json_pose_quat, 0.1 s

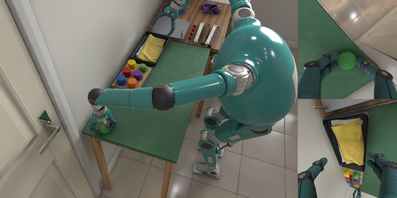R 533 -271 137, 40 32 -86, -92 14 -38, 100, tips 0 -59 146, 12 58 147, -12 57 147. L 589 457 17, -1 0 -100, 71 70 -1, 38, tips 0 28 144, 12 -28 146, -12 -28 146. Base. Camera 181 1010 1009, 21 -62 -76, -94 -33 1
{"right": {"position": [0.533, -0.271, 0.137], "rotation": [0.265, -0.657, 0.706, -0.021], "gripper": 0.100, "thumb": [0.000, -0.059, 0.146], "index": [0.012, 0.058, 0.147], "middle": [-0.012, 0.057, 0.147]}, "left": {"position": [0.589, 0.457, 0.017], "rotation": [0.005, -0.385, -0.923, 0.001], "gripper": 0.038, "thumb": [0.000, 0.028, 0.144], "index": [0.012, -0.028, 0.146], "middle": [-0.012, -0.028, 0.146]}, "base": [0.000, 0.000, 0.000]}

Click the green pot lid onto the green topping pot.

{"right": {"middle": [-0.012, 0.058, 0.147]}, "left": {"position": [0.589, 0.457, 0.024], "gripper": 0.023, "thumb": [0.000, -0.004, 0.130], "index": [0.012, 0.000, 0.137], "middle": [-0.012, -0.002, 0.137]}}
